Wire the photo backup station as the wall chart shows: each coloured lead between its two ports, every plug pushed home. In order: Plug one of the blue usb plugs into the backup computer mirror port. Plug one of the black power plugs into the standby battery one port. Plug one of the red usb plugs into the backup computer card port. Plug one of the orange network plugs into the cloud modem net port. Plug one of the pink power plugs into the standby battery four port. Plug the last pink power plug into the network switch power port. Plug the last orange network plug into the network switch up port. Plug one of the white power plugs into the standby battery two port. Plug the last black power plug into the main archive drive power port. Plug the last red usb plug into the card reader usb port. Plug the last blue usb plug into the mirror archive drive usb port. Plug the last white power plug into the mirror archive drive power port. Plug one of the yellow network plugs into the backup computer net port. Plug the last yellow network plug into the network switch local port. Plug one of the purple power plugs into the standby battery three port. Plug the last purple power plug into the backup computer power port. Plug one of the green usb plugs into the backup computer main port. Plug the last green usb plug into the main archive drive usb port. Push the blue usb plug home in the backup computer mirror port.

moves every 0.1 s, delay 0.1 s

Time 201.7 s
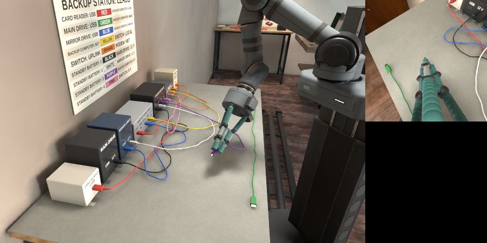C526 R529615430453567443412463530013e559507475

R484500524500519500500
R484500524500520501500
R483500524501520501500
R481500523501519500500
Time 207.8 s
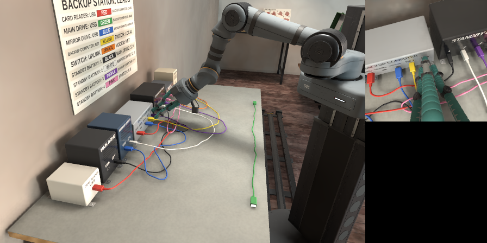C526 R474627516428567518489463592024e548524489

R520480497
R528477498500502500500
R531480502500505500500
R536486510500509500500
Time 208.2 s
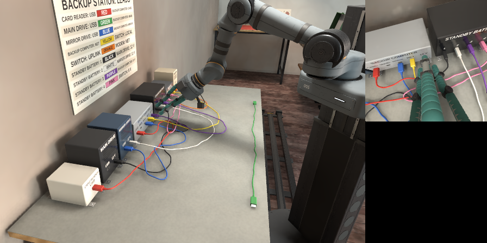C526 R481620516428567519490463592030e553517487

R540492518500513500500
R543496523500517499500
R545498525500519499500
R546499525500519499500
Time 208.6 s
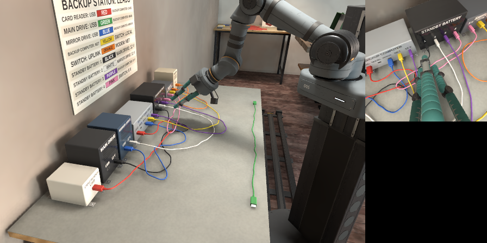C526 R498615522433567532507463593030e562510486

R546499526500519500500
R546499527500519500500
R546500526500519499500
R546501526501519499500
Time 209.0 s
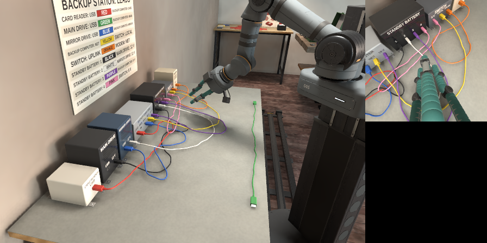C526 R518615533443567548532464588030e570508487

R546501526501519499500
R546501525500520499500
R546500525500520500500
R545500525500520500500
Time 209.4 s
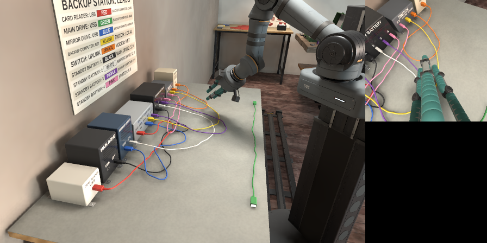C526 R538615544459567562554463576030e575507490

R544500524500519499500
R544500524500519499500
R544501523501519499500
R544502522501519499500
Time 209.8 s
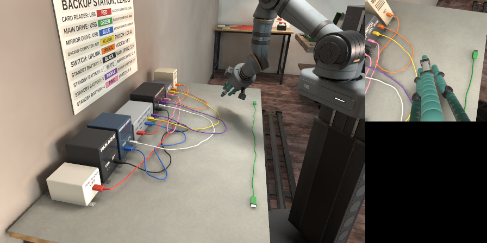C526 R557615554478567571573463558030e579507494

R543504522500518500500
R543507523500518500500
R543511522500517500500
R542513521500516499500
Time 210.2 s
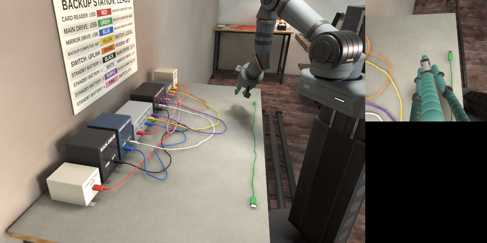C526 R576617564498567574586463536030e582509500

R540512520501515499500
R532510516500512500500
R523507511500509500500
R513504507
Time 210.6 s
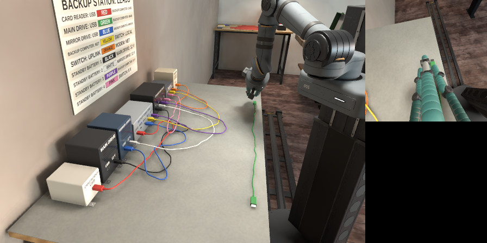C526 R593622572514567573591463516030e586514509

R505502502500502500500
hold
R500500500
hold
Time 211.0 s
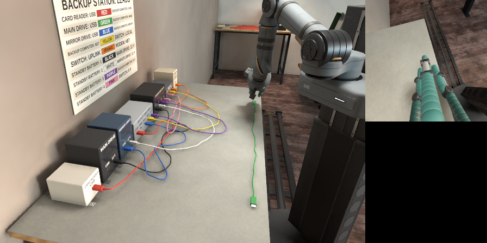C526 R596623574518567572592463512030e587515511

hold
R500510498500499500500
R501520496500498500500
R501522496500498500500e503521502
R500518497e501519501
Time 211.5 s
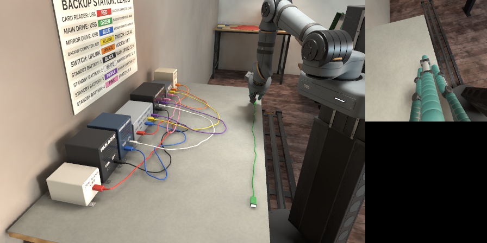C526 R597629573517567572592463514030e587519512

R500513499500499500500e501513502
R499509500
R500505500
hold
